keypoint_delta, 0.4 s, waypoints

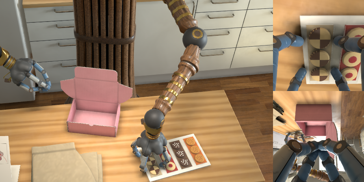R -358 1308 1300, 76 64 -7, 52 -54 66, 3, tips 0 -12 179, 12 -1 180, 1 10 180, -11 -1 180. L 133 1489 1035, 1 100 0, 44 -1 90, 94, tips 0 57 179, 56 0 179, 0 -56 179, -56 0 179. Base. Camera 2365, 3 71 70, 100 -5 0

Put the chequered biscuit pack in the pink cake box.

R500500501502497502497502496t500504498i493499497m501494497r506500497 L501503501492501483508500517t500488500i488500500m500511500r512500500 B500500500
